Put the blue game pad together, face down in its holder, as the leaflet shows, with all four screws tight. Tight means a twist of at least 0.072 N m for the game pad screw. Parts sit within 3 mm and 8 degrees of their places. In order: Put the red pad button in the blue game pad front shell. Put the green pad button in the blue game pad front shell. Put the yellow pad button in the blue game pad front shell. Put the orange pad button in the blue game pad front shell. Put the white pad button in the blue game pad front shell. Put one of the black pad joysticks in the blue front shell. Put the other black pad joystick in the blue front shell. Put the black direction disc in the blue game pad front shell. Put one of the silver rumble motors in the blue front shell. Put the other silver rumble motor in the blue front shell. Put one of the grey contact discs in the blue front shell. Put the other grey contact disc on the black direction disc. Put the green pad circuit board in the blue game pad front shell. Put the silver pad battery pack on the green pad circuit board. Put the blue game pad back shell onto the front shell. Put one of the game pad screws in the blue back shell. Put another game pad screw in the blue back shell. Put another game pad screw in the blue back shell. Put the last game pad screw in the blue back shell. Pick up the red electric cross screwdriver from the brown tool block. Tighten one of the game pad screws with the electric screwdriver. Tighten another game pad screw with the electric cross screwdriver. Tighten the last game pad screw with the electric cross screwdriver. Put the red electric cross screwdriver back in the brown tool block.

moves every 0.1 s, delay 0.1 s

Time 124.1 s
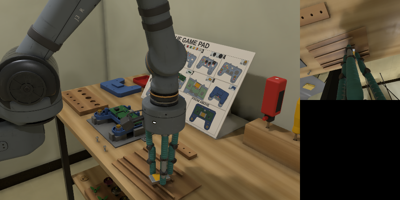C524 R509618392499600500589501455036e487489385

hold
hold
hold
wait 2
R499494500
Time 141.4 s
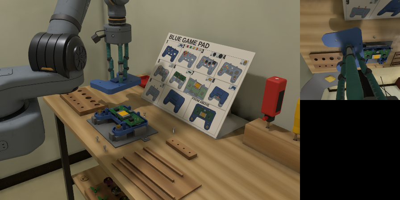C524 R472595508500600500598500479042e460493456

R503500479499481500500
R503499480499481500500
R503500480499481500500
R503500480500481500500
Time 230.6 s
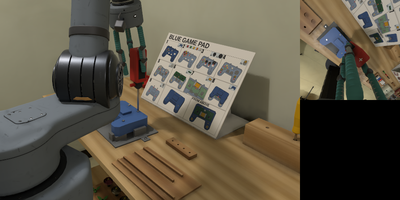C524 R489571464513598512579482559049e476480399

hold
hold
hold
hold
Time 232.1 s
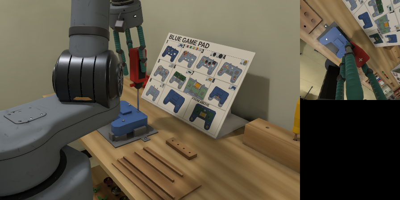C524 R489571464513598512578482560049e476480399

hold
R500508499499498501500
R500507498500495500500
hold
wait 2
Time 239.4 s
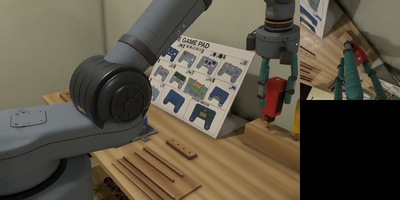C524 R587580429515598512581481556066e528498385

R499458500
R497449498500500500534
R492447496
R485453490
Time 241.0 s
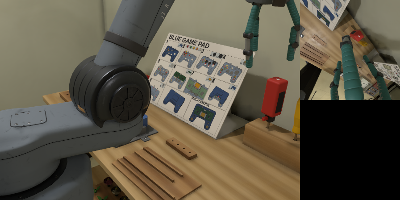C524 R573550420515598512581481556100e514484376

hold
hold
hold
hold
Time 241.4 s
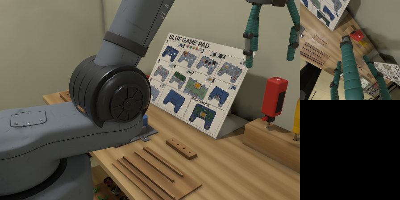C524 R573550420515598512581481556100e514484376

done
